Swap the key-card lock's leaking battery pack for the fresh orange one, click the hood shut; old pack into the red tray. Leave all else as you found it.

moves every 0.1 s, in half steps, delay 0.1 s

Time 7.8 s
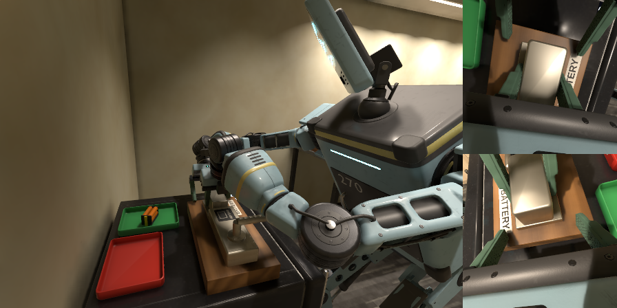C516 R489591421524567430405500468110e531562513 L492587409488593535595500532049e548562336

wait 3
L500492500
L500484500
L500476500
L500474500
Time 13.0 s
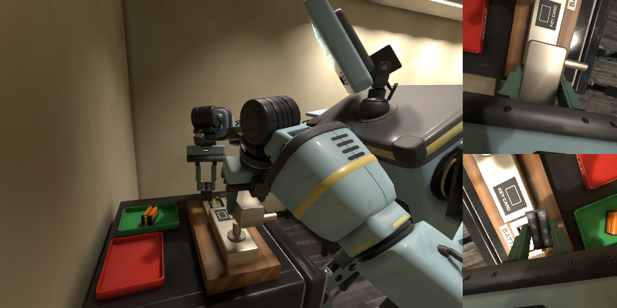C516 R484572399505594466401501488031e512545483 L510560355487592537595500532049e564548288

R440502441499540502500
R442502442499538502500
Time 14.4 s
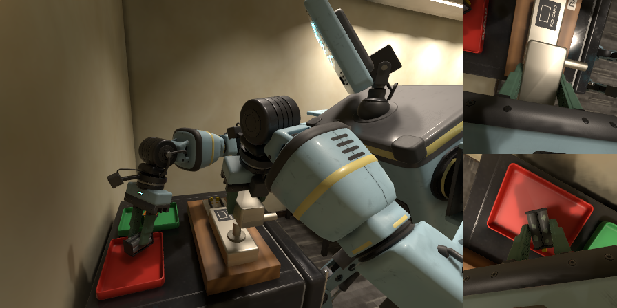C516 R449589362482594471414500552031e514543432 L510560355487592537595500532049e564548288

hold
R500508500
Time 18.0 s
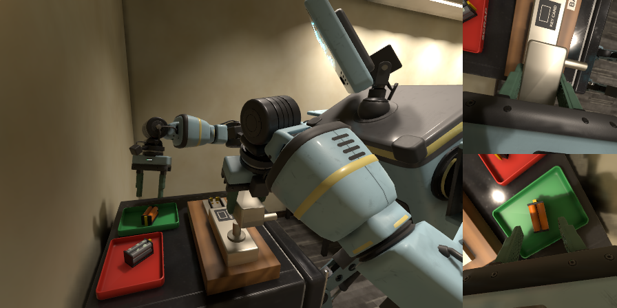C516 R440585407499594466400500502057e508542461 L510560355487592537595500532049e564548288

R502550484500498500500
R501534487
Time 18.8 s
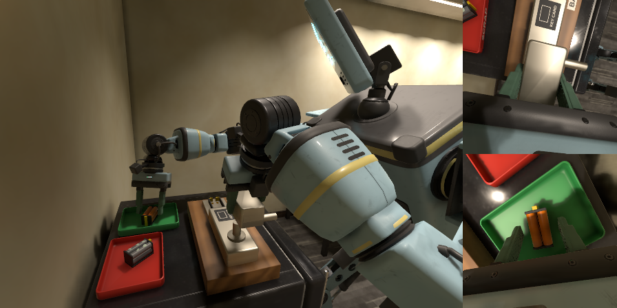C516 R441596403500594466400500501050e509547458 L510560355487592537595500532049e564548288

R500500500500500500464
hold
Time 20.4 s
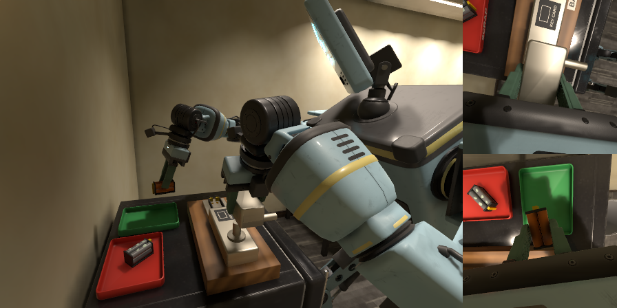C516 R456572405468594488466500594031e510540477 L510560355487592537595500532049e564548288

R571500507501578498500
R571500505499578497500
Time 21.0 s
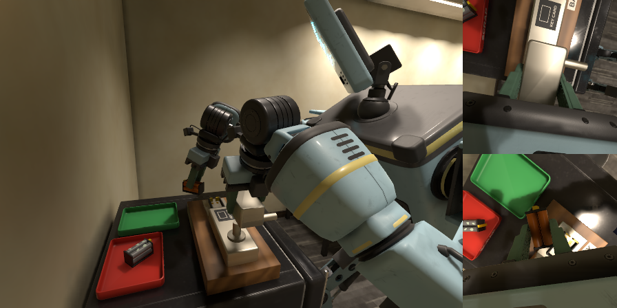C516 R477572408469594514543500590031e509534475 L510560355487592537595500532049e564548288

R573504506499578497500e508424480
R562512506501576498500e509434473
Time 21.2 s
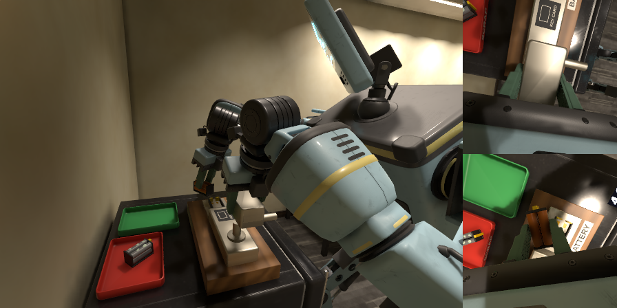C516 R486572409476594524572501570031e510522472 L510560355487592537595500532049e564548288

R549524502501570498500e509448473
R528530501498556499500e506466479
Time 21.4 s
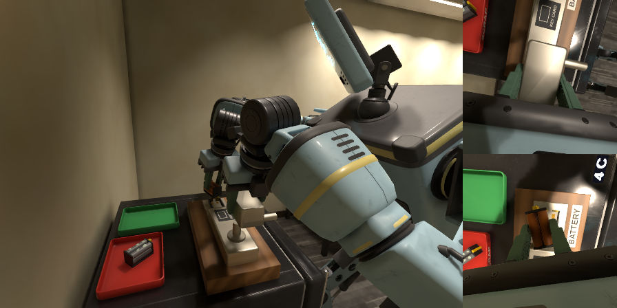C516 R491574409481594529584500554031e511519470 L510560355487592537595500532049e564548288

R511532500498540499500e502490486
R502520501500520500500
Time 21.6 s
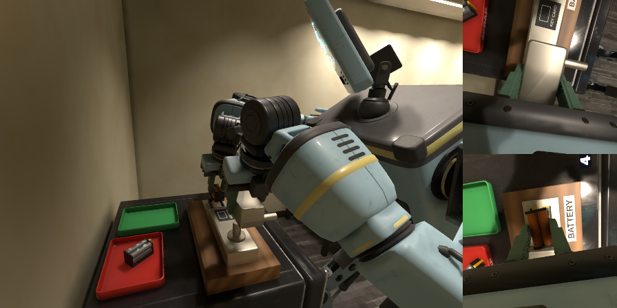C516 R493577409487594531593500537031e511515468 L510560355487592537595500532049e564548288

hold
hold
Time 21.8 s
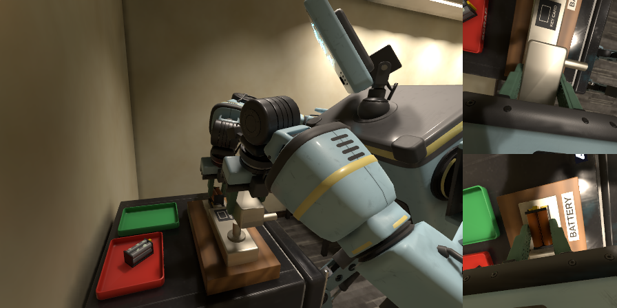C516 R493579409489594532595500532031e511515467 L510560355487592537595500532049e564548288

hold
R500504500
R500508500500502500500
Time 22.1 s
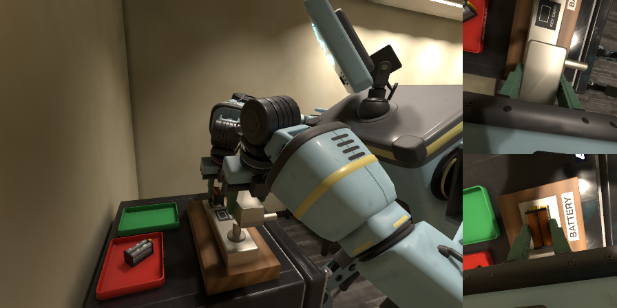C516 R493579409489594532595500532031e511515467 L510560355487592537595500532049e564548288

R499510502
R500510500
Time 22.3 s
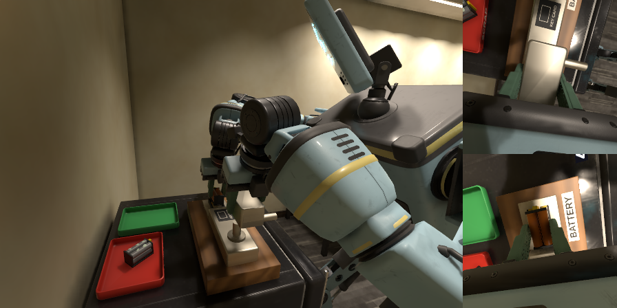C516 R493580410489594532595500532031e511516467 L510560355487592537595500532049e564548288

R500510500
R500510500
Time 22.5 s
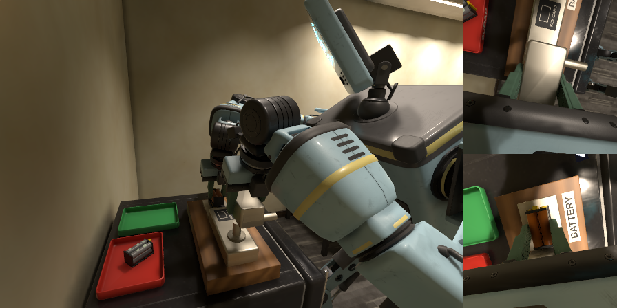C516 R493581410489594532595500531031e511516467 L510560355487592537595500532049e564548288

R500512500
R500514500
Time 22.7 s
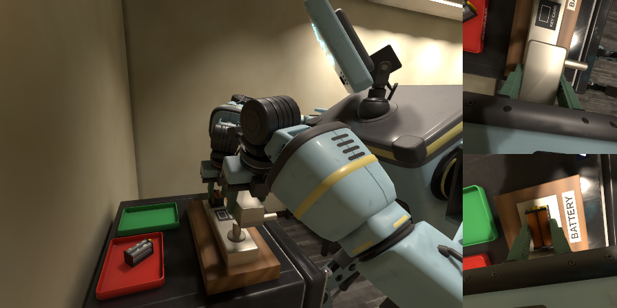C516 R493582410489594533595500531031e511517466 L510560355487592537595500532049e564548288

R500514500
R500516500
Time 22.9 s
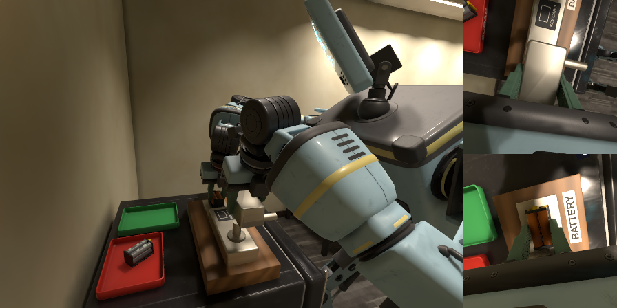C516 R493583410489594533595500531031e511517466 L510560355487592537595500532049e564548288

R500516500
R500516500
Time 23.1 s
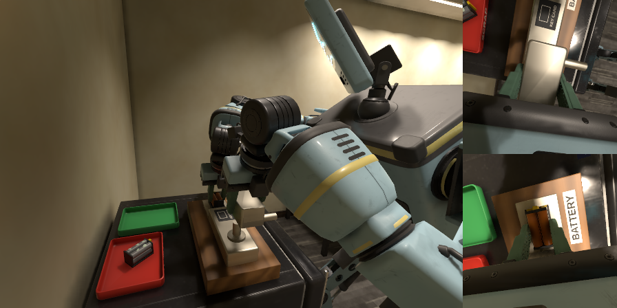C516 R493584410489594533595500531031e511518466 L510560355487592537595500532049e564548288

hold
hold
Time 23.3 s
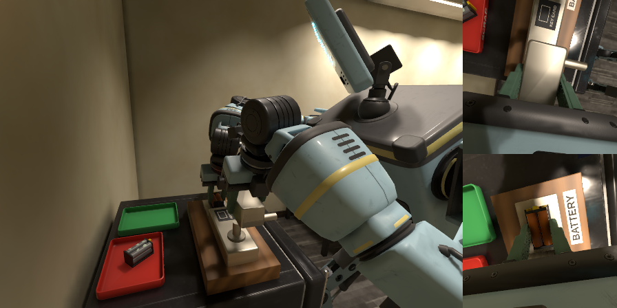C516 R493584410489594533595500531031e510518466 L510560355487592537595500532049e564548288

R500510500 L498500499
R500506500
hold
hold
R500500500
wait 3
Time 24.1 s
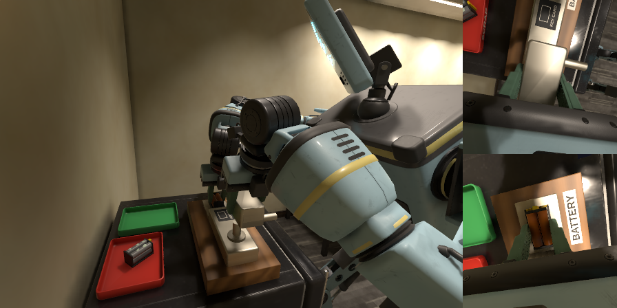C516 R493584410489594533595500531031e510518466 L510560355487592537595500532049e564548288

R500500500500500500527
hold
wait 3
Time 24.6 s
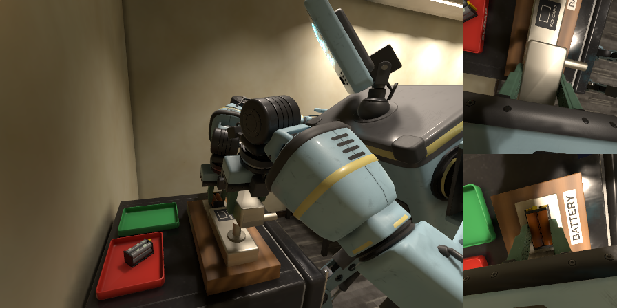C516 R493584410489594533595500531031e510518466 L510560355487592537595500532049e564548288

hold
hold
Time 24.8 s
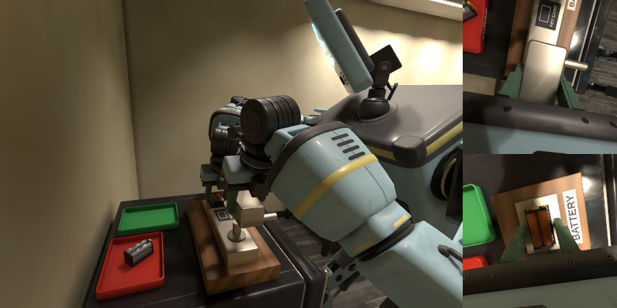C516 R493584410489594533595500531052e510518466 L510560355487592537595500532049e564548288

hold
hold
R501484498
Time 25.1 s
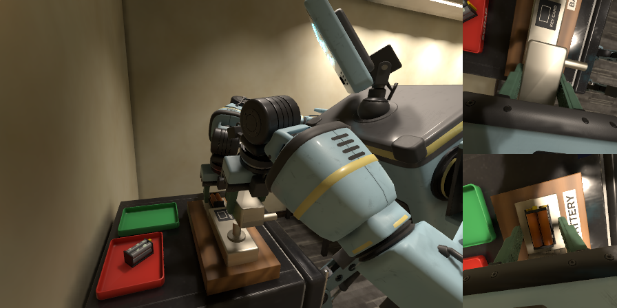C516 R493584410489594533595500531058e510518466 L510560355487592537595500532049e564548288

R503466497498500499503
R499448513498492499500 L496500516
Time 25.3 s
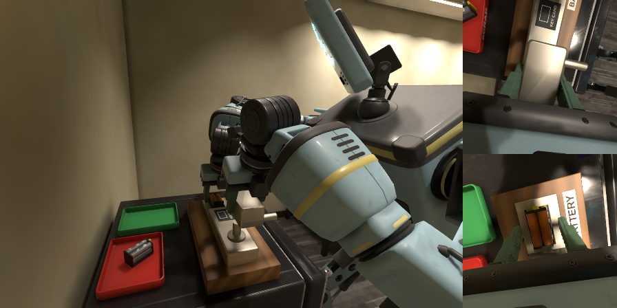C516 R493582409489594533595500531058e511517466 L510560355487592537595500532049e564548288

R492438536500482500506 L489502537
R485448563500474500500 L481504562
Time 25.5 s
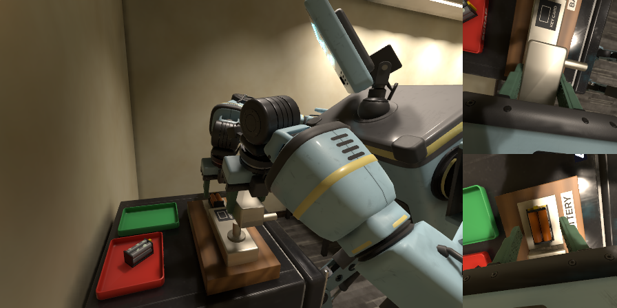C516 R493578410489594532594500533061e511515468 L510560356487592537595500532049e563548288

R481468583500468500505 L475504578
R478482592500466500500 L470506589
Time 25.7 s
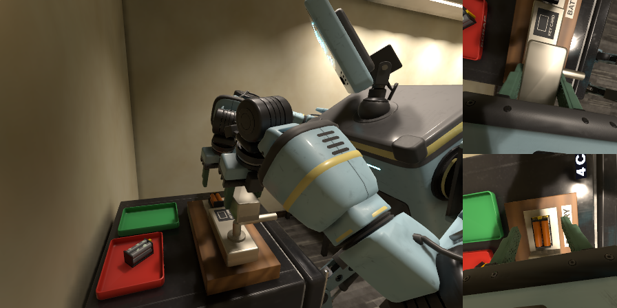C516 R491571419485594530589500545071e514512480 L507561364488592537595500532049e558548296

R479484593502464501505e532500597 L469506593
R480484591502464501500e539500596 L469506591
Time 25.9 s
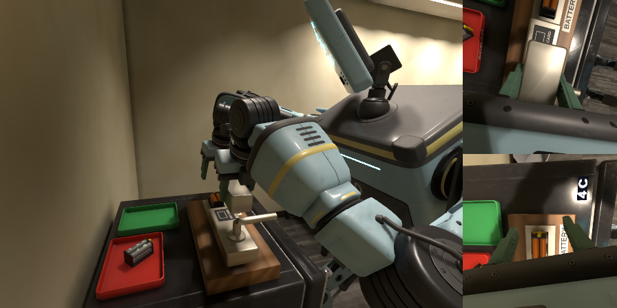C516 R489570426482594528585500553071e516513486 L505561372488592537595500532049e555547300

R480484591500466500505 L469504591499500502500
R478484592500466500500 L469504591
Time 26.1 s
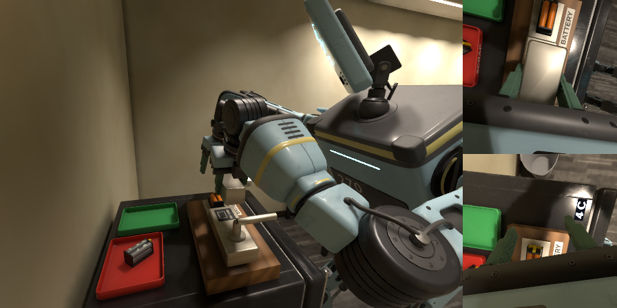C516 R487568436478594526577500564076e520513496 L501562381488592536595500532049e551546308

R478484592502464501505 L469506593
R481486589502466501500 L470516589500500500500
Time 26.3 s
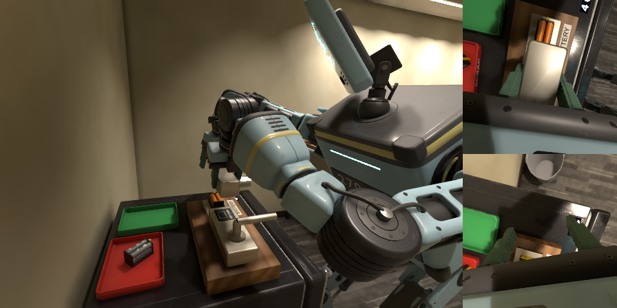C516 R485567446475594522568500573081e525515506 L498562391488593536595500532049e548544317

R482486581500468500500 L473526582
R486488566500474500500 L480540559
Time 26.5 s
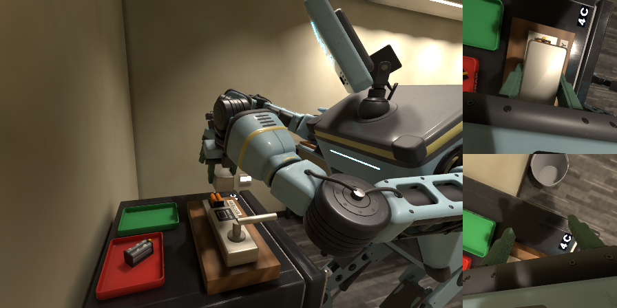C516 R483565456472594519558500582086e530517515 L495564401488593536595500532049e546543326

R490492546502482501500 L490552530
R495496522502490501500 L496552509
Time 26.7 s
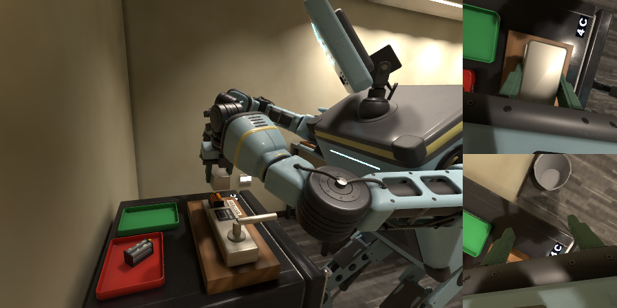C516 R481563464470594516548501588086e537521522 L492569409488593535595500532049e545545333

R498498506 L500544500
L501526498
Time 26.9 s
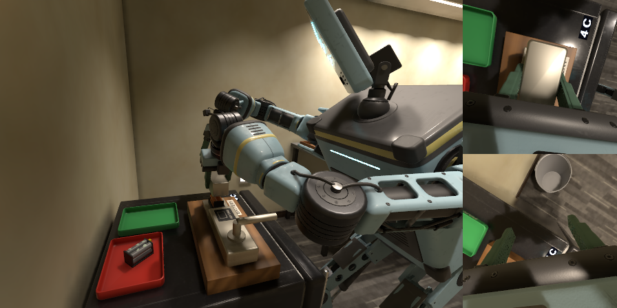C516 R481563466469594515545500589086e537521523 L492575410488593536595500532049e545547333

hold
hold
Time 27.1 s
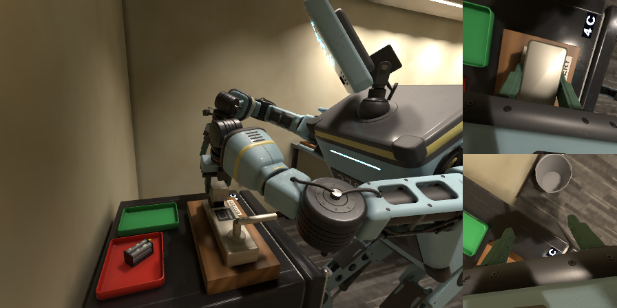C516 R481563466469594515545500589086e537521523 L492577410487593536595500532049e545548333

hold
L500514500
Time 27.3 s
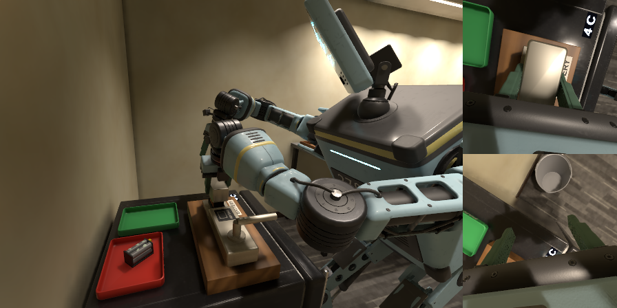C516 R481563466469594515545500589086e537521523 L492577410487593536595500532049e545548333

L498530499
L500540500
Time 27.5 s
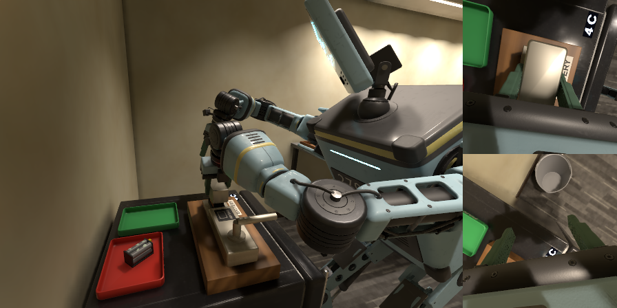C516 R481563466469594515545500589086e537521523 L492579410488593536595500532049e545549332

L500538500
L500530500
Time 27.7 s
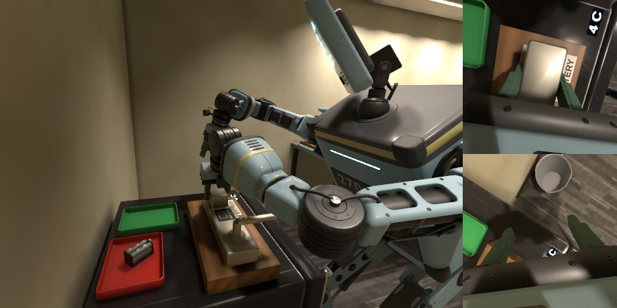C516 R481563466469594515545500589086e537521523 L492584410488593536595500532049e546551332

L500524500
L500520500
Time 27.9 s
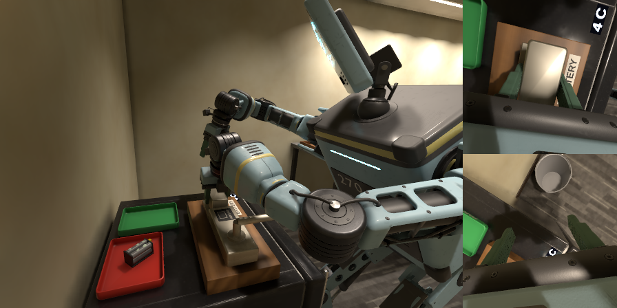C516 R481563466469594515545500589086e537521523 L492587409487593536595500532049e546553332

L500518500
L500526500
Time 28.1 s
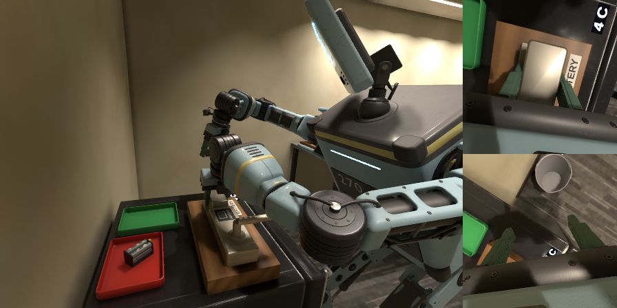C516 R481563466469594515545500589086e537521523 L492587409487592536595501532049e546554332

R497502501 L500532500
L500532500
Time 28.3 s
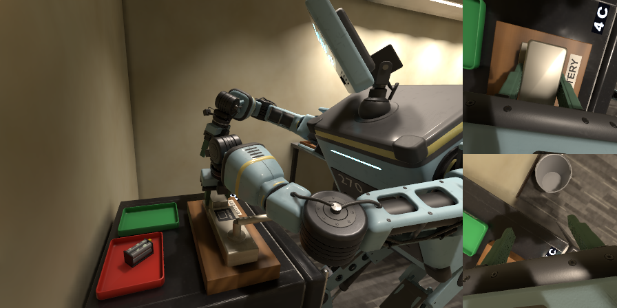C516 R481563466469594515545500589086e537521523 L492587409487592536595501532049e546554332

L500530500
L500522500
L500514500
